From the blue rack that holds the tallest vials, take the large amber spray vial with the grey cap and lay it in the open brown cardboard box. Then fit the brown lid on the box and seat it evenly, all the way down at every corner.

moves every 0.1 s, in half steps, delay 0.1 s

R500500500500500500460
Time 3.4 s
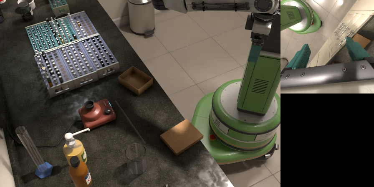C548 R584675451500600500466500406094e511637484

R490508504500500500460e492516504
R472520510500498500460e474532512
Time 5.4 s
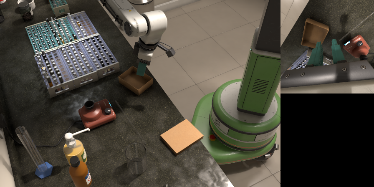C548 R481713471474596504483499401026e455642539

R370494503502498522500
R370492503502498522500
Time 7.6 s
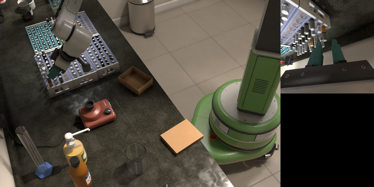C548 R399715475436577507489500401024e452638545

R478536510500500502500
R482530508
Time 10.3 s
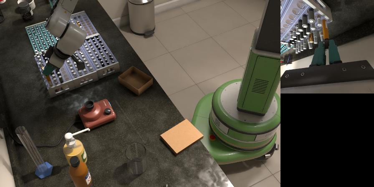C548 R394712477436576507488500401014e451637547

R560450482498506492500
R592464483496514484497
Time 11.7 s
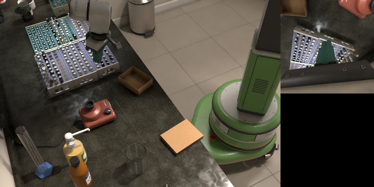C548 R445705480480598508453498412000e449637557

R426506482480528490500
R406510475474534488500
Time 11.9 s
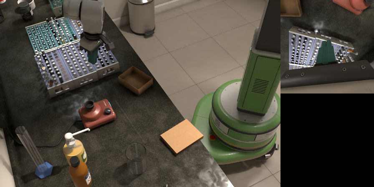C548 R439706479483599504446495416000e449638558

R392508471470538486500
R390510471470540486500
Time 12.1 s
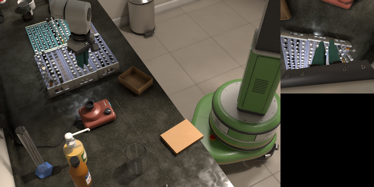C548 R429707476488599496435489425017e449641559

R394508473470540486500
R402508473472536488500
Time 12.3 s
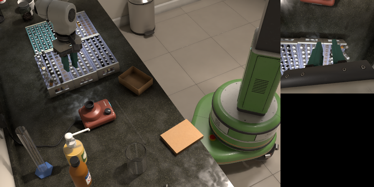C548 R417708473492599487424486436026e449645558

R422506478478528492500
R446504484486520496500
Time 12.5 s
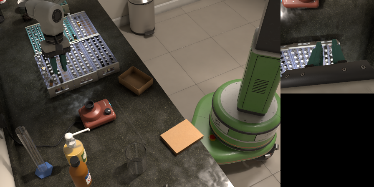C548 R407709470495598479416484448026e450647556

R474502492492510498500
hold
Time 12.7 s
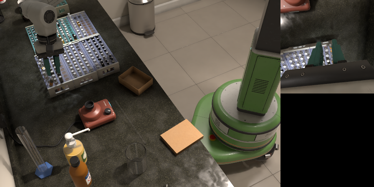C548 R403709469495597475413484454026e451648553

R498498500
hold
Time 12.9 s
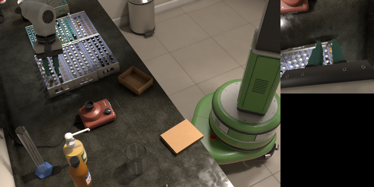C548 R402709469495597475413483454026e451648553

hold
R494516504500500500495
R488532508
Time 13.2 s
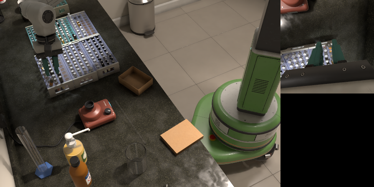C548 R402709469495597474413483454026e451648553

R486542510
R488540508500500502500
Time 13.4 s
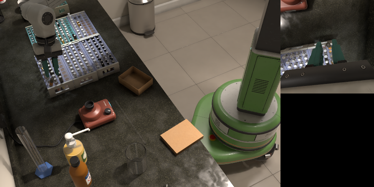C548 R400713470495597475413483454026e452651552

R490536504
R494526502
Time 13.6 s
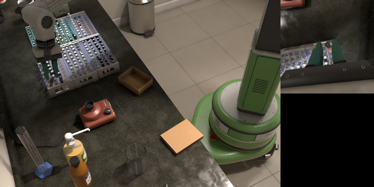C548 R400717471495597474413483454021e452652551

R498512500
R500504500
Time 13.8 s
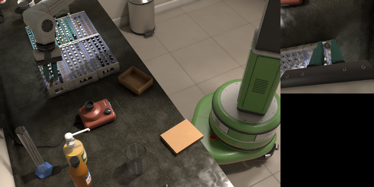C548 R399720471494597475413483454021e453653550

hold
hold
R500498500500500500497
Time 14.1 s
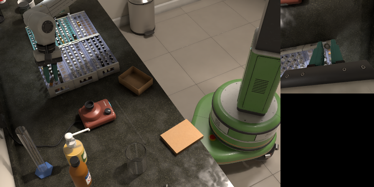C548 R399720471494597475413483454021e453654550

hold
hold
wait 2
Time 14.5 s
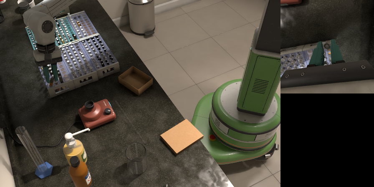C548 R399720471494597475413483454020e453653550

R500500500500500500497
hold
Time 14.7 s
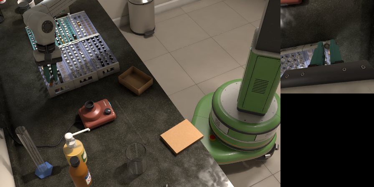C548 R399720471494597475413483454015e453653550

R502500500500500500497
hold
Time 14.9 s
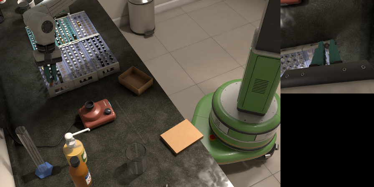C548 R399720471494597475413483454013e453653550

R500500500500500500497
hold
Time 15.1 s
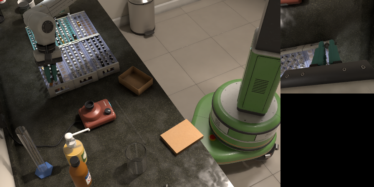C548 R399720471494597475413483454013e453654550

hold
hold
R508480494
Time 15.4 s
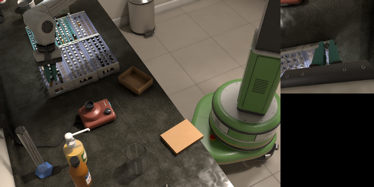C548 R399720471494597475413483454013e453654550

R516462486
R522450480
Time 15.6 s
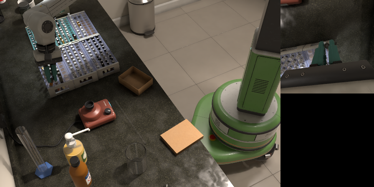C548 R399719470494597475413483454013e453653550

R528450482502498500500
R556458496506494500500
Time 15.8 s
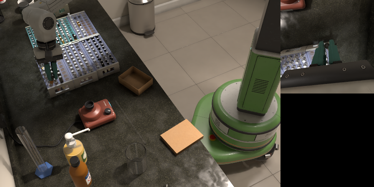C548 R401714468494597475413483454013e452651551

R588468509512490500500
R612478521516488502500e490492546
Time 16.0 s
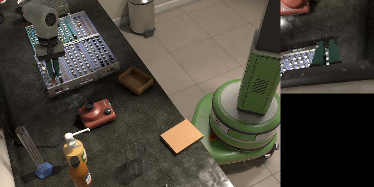C548 R406709467494597476414483452013e451648553

R622486527518486502500
R626494531518484500500
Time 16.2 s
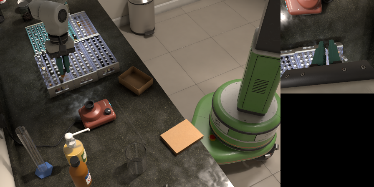C548 R418707469495598481416485448013e450647557

R628500531518484500500
R628510529516486500500
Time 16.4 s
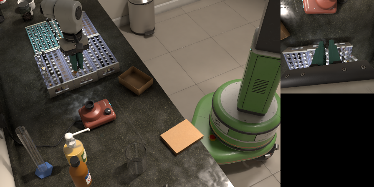C548 R434706473495599489420489441013e449646562

R626520529516486500500
R624530529514488500500
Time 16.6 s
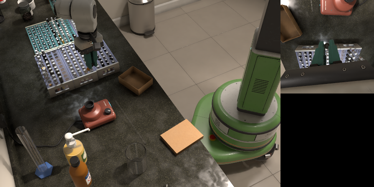C548 R444707475495600493422491438013e449645562

R624536527514488500500
R618538527512490500500
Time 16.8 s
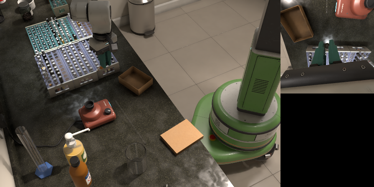C548 R457710479494600497425494434013e449646562

R606536523512490500500
R580528520508494500500e508524478
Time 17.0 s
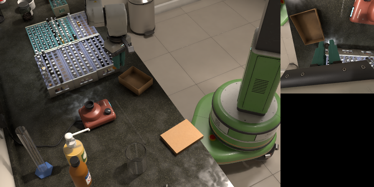C548 R469714481494600502428497431013e450648559

R554520512506496500500
R528510506
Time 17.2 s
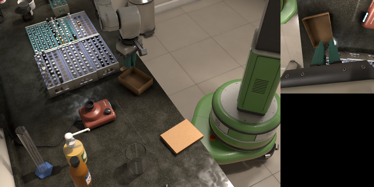C548 R479718484493600505430499429013e451651556

R510502502
hold
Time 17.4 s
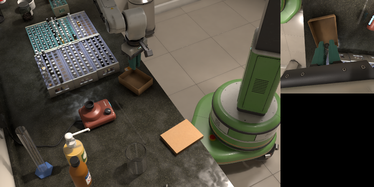C548 R482719484493600506430500428013e451651555

hold
hold
R502520504500498500496
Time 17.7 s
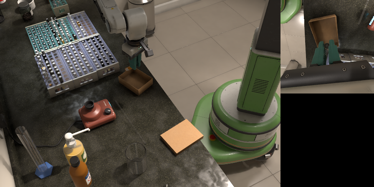C548 R482719484493600506430500428013e451651555

R506544508500498500509
R506558508
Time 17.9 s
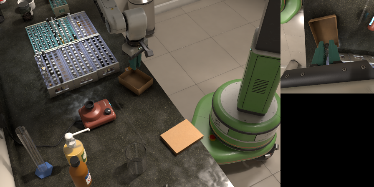C548 R482720485494600506431500428013e451652556

R506558500
R512554490
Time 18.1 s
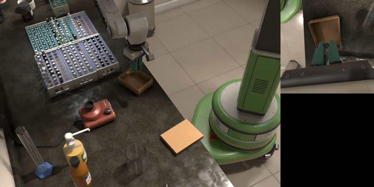C548 R483726485494600506431500428013e452655556

R522552482
R520550482
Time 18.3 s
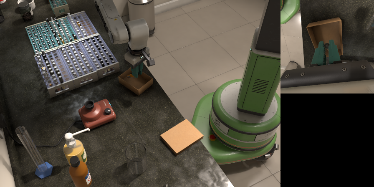C548 R484732485494600506431500428014e453658555

R514548486
R508540492
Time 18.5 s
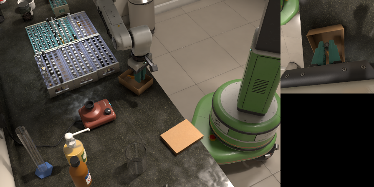C548 R486737483493600506431500428014e455661552

R504532496
R502518500
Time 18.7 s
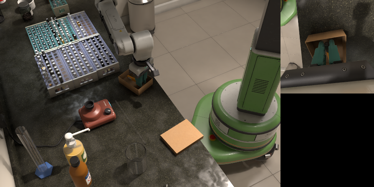C548 R487742482493600506431500428014e456664550

hold
hold
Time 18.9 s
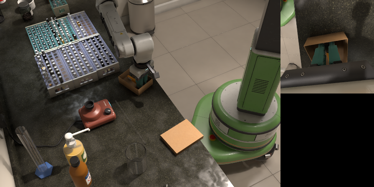C548 R487744481493600506431500428014e457665550

R500500500500500498510
R500500500500500498508
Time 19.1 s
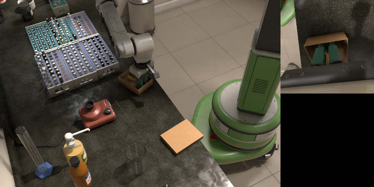C548 R487744481493600506431500428014e456665550

R500500500500500500500
hold
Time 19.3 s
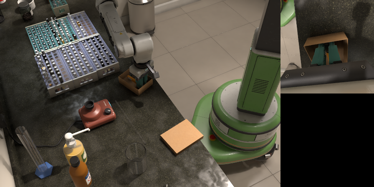C548 R487744481494600506431500428014e456665551

hold
hold
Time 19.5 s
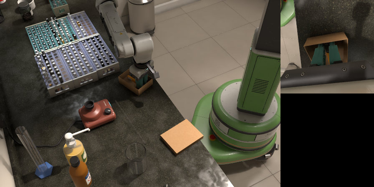C548 R487744481494600506431500428022e457665550

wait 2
R502496500
R502482500e502490502
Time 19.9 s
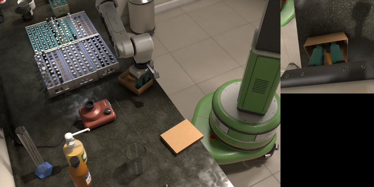C548 R487744481494600506431500428022e456665550

R500466500e502474502
R500460500e502462502
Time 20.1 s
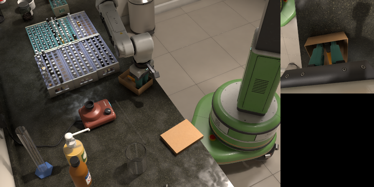C548 R487743482494600506431500428022e457664551

R500468500e502466500
R500482500
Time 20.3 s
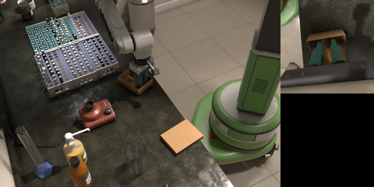C548 R487738482494600506431500428022e457660551

hold
hold
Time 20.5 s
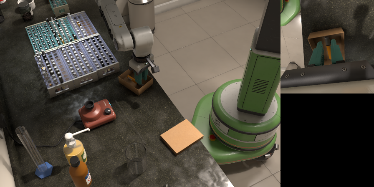C548 R487736481494600506431500428022e457658551

hold
hold
